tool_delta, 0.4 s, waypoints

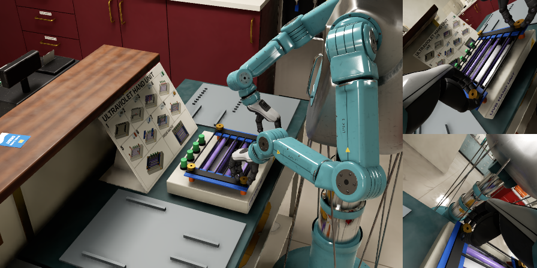R 209 952 1395, 0 100 -1, 86 -1 -52, 22, tips 15 28 124, 24 65 125, 6 65 125. L 112 951 1163, 0 100 1, 73 1 -69, 22, tips 14 -28 125, 24 -65 125, 7 -66 125. Base. Camera 1070, -1 56 83, 100 2 0

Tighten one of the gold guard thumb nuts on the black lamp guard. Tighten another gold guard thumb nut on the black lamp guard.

R500500501500501577482t503522492i498490497m500490496 L500499501499499578481t502481494i499509497m499508497
